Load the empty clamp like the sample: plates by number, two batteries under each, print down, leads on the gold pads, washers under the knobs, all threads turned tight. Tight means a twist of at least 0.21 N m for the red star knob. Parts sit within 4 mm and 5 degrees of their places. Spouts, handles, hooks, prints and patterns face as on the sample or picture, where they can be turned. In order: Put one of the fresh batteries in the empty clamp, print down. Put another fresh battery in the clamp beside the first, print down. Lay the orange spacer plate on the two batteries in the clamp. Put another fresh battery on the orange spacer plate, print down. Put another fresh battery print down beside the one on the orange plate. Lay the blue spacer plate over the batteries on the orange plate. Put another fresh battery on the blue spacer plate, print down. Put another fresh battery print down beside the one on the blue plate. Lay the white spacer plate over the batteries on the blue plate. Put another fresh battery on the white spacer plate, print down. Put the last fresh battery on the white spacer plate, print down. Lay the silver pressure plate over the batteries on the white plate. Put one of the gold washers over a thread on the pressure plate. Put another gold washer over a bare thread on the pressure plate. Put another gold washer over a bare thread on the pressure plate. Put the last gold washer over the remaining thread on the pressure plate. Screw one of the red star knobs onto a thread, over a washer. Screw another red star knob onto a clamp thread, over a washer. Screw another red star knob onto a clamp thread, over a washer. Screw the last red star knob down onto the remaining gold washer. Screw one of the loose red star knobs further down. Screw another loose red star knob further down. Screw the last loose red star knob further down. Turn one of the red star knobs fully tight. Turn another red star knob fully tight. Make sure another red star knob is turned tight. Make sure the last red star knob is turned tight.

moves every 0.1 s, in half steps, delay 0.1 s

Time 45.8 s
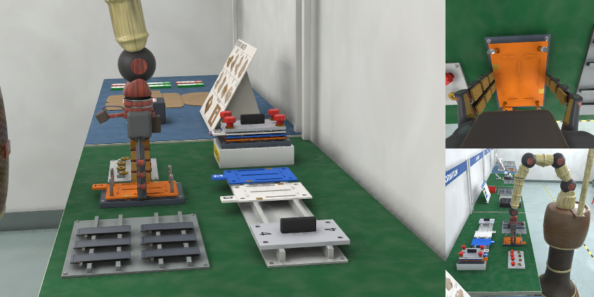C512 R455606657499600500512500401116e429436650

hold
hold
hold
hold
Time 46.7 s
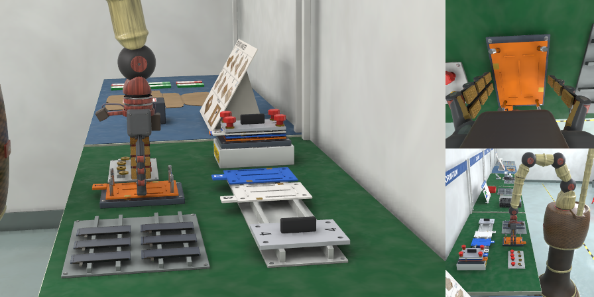C512 R455604657499600500512500401127e428435650

R500426494500508500460
R501436492500520500460
R505460480500542500500
R510480467500566502460
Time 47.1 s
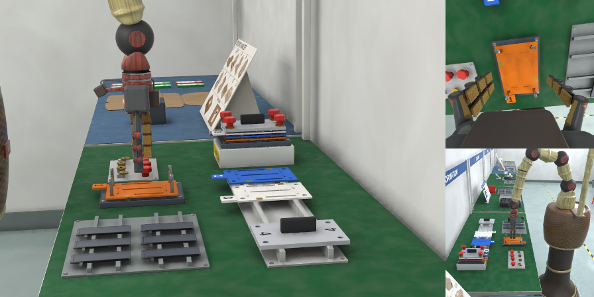C512 R455590656500600500502500400121e422424648

R518494449500584502460
R522496437500592500460
R521498427500594500460
R521496423500596500460
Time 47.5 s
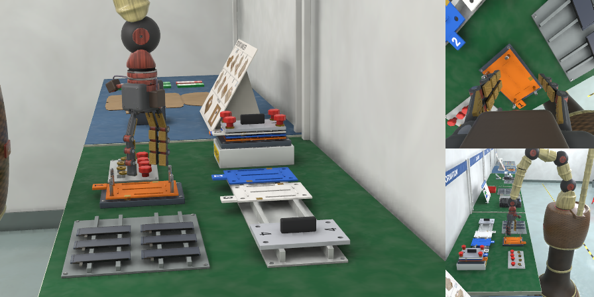C512 R459589646499600501445500417087e423423641

R522496421500596500500
R524498421498594500500
R524498421498594500500
R526498422498596500500
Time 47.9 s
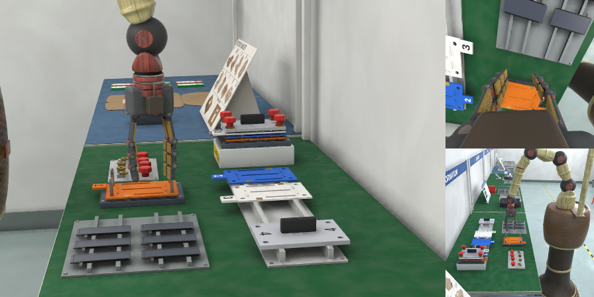C512 R464589630499600501405499470056e425423630

R525498424500596500500
R525498424498594500500
R525496424498594500500
R523498423498596500500
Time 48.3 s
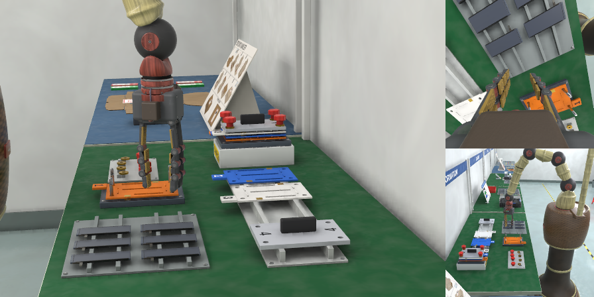C512 R470589614499600501407499537050e427425620

R523506425498596498500
R521518431498594498500
R518534443498590500500
R515544457500584500500
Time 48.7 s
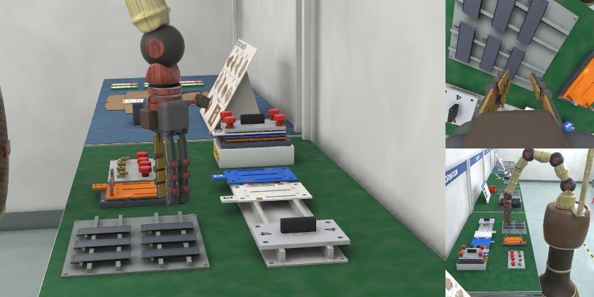C512 R475592599501600501451499587050e428429610

R508536472498562500500
R503520486498538498500
R500504496498518498500
hold
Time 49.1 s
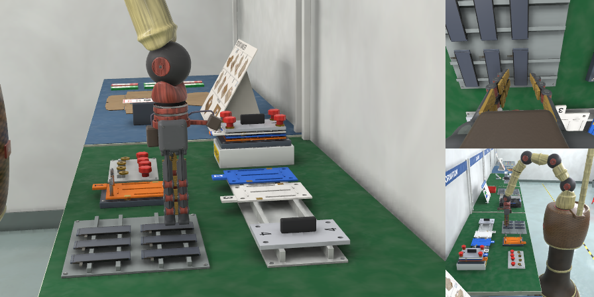C512 R478599593501600501489499599050e432436605

hold
hold
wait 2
R496496504
R496496506
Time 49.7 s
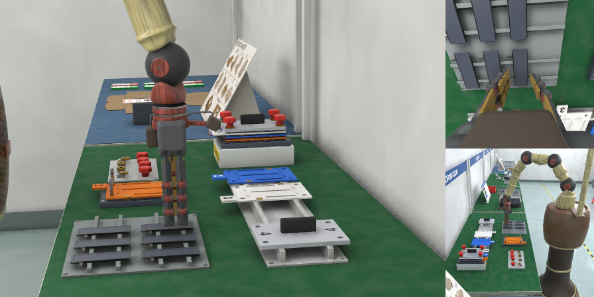C512 R477599593501600500490500599050e432436605

hold
hold
hold
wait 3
R498504502
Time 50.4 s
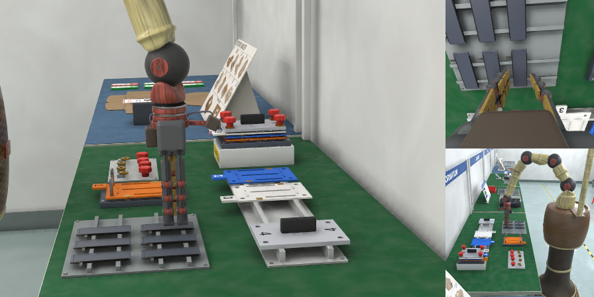C512 R477599594501600500490500599050e432436605

R496512502
R496518504500502500500
R496514502
R498508502
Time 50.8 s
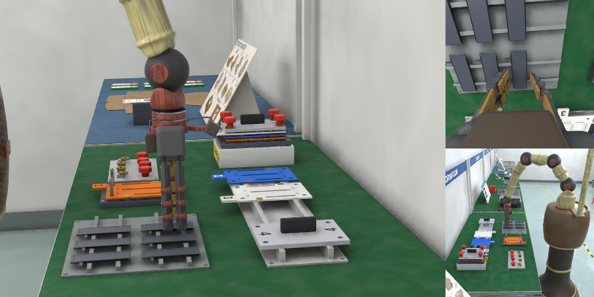C512 R477602594501600500490500600050e433438605

R498502500
hold
hold
R498498502500500500480
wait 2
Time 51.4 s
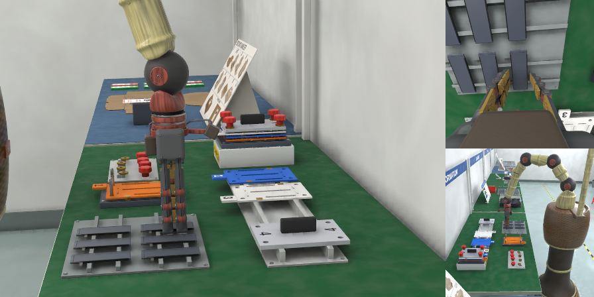C512 R477603594501600500491500600050e433439605

hold
hold
hold
hold
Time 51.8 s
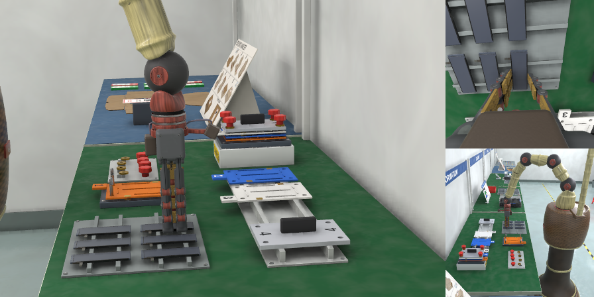C512 R477603594501600500491500600038e433439605

hold
R498500502500500500492
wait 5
R498490502
R498478502500498500500
R498452504500492500500
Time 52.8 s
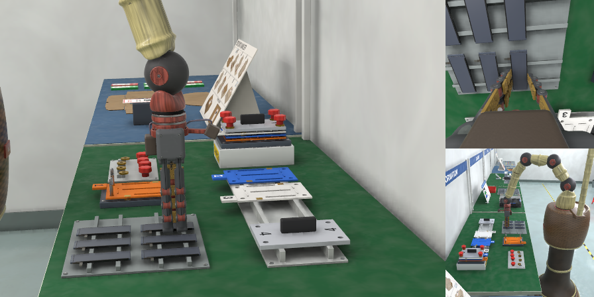C512 R477603594501600500491500600037e433439605

R495430510500480500500
R490428523502458502500
R483444539502434502500
R478470559502416502500
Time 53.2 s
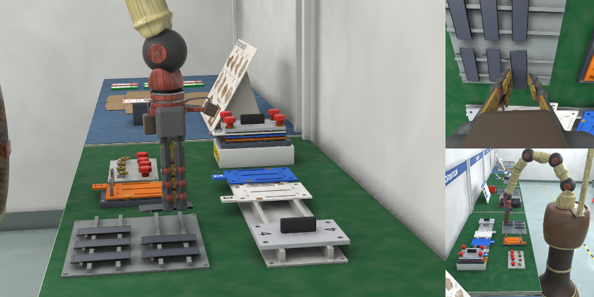C512 R476592596501600500476500597037e428430608

R473488570502406502500
R470496580504402502500
R468496582504402502500
R466496584504402500500
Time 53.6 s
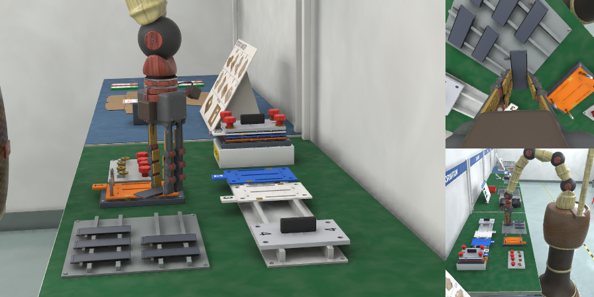C512 R471588609499600501422498563037e426425616

R464498584504402500500
R466496584506402500500
R468496582506402500500
R468498582506402500500
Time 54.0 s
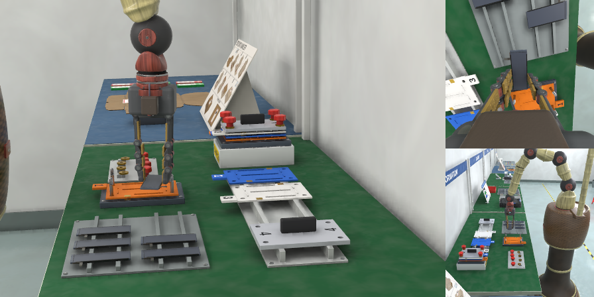C512 R465588626497600502400497498037e425423626

R468498582506402500500
R466498582508404501500
R468496582508404501500
R470496578508402499500
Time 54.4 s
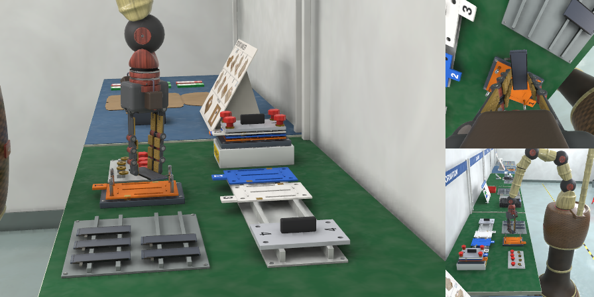C512 R458588644495600503425498434037e423422637

R471498572508404499500
R476500560508410499500
R485506545508420499500
R490526525506444500500
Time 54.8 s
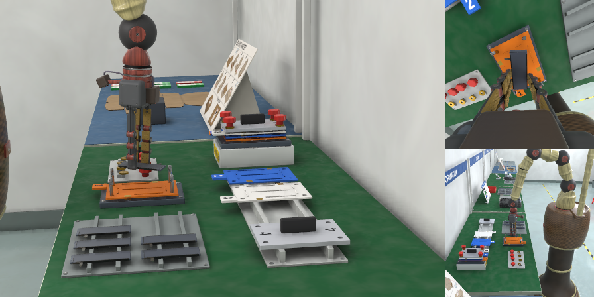C512 R452588659493600503483502402037e419422647

R493544512504470500500
R498544502502488498500
R498534498
R498514498
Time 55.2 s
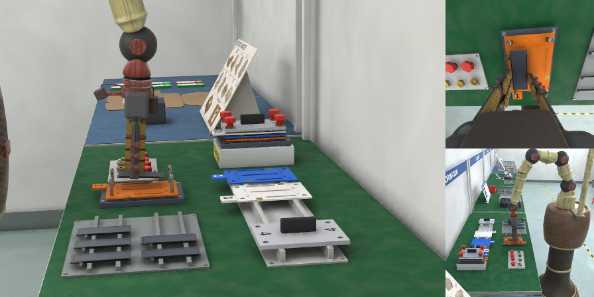C512 R451596663492600504510505401037e422429650

hold
hold
hold
R498498498
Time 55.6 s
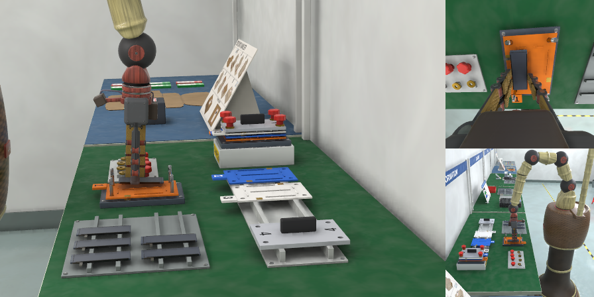C512 R451598663493600504511505401037e423431651

hold
R498498496
hold
R498498496
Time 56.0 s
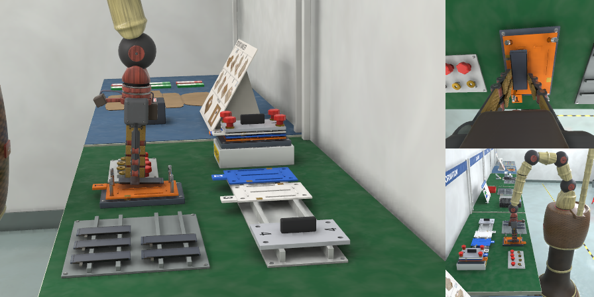C512 R451599663493600504510505401037e423431651

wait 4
R498496498
hold
hold
hold
R498502496
R498506496500498500500
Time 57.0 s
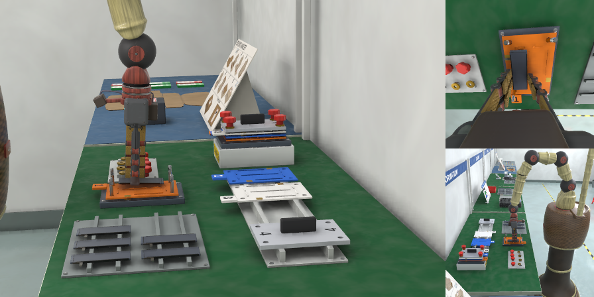C512 R451599662493600504510505401037e423431650

R498506496
R498502498
R500500496
R502498494500500500510
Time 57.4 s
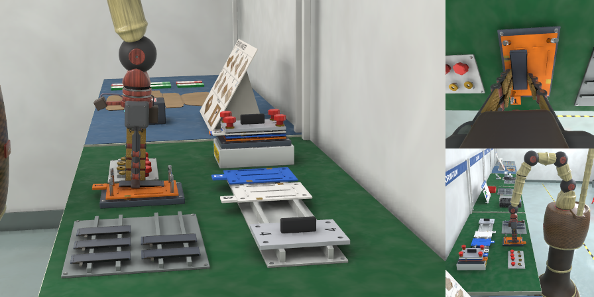C512 R451600662493600504511505401037e424432650

R502498496500500500507
hold
R498498498
hold
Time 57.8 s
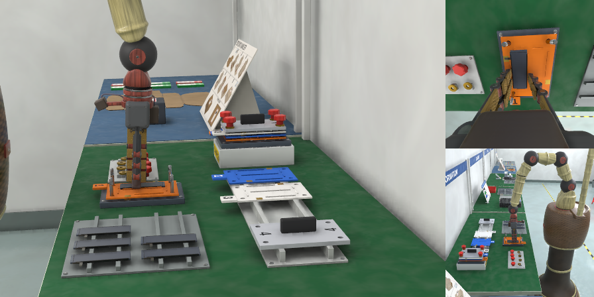C512 R452600662493600504511504401042e424433650

hold
hold
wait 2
R498488498
R498476498502500500506
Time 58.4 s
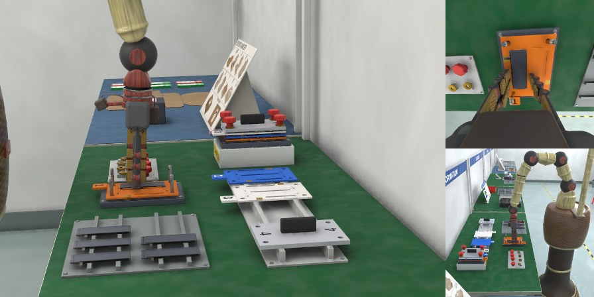C512 R452601662493600504511505401045e424433650

R500454498
R498442496
R497450488
R494470474
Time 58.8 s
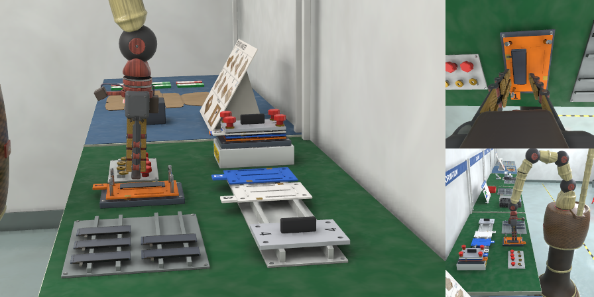C512 R452593661493600505511505401045e420426649

R490488443
R486496417498500500500
R479498396498500498500
R478496388496500496500
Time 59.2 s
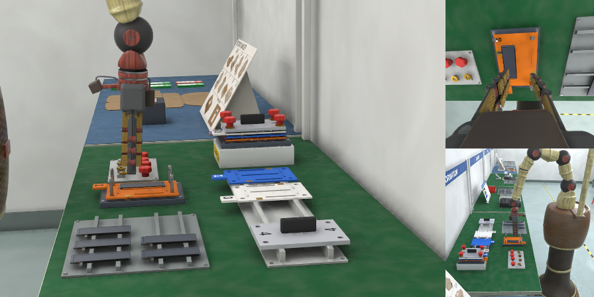C512 R450590651493600504511505401051e419423642

R476496384
R476496384496500496500
R478498384494500496500
R476500384494498496500
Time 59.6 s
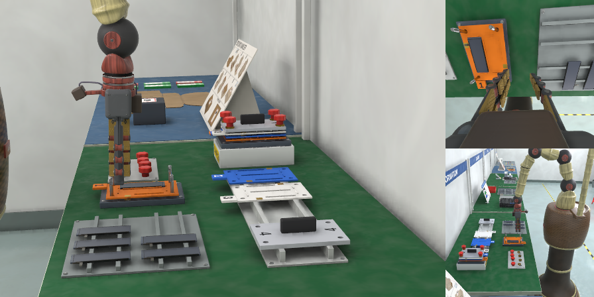C512 R446589628496600504511504401051e417421627

R478504384
R478510386496500498500
R480528392496500498500
R483544405496500498500
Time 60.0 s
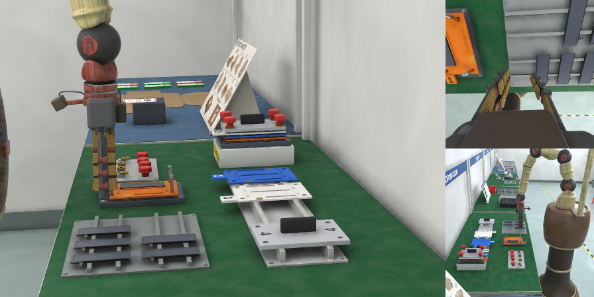C512 R442591605498600502512502401051e414422611

R485542433
R491528459
R495512484
hold
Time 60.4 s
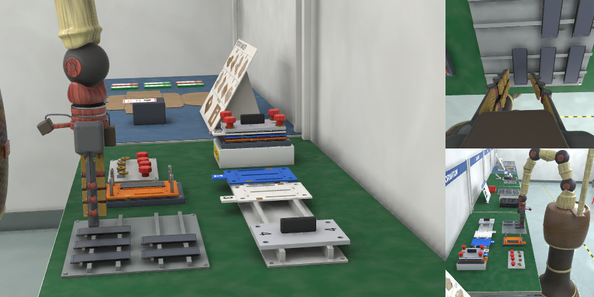C512 R439599590499600501512501401051e415429599

hold
hold
hold
hold
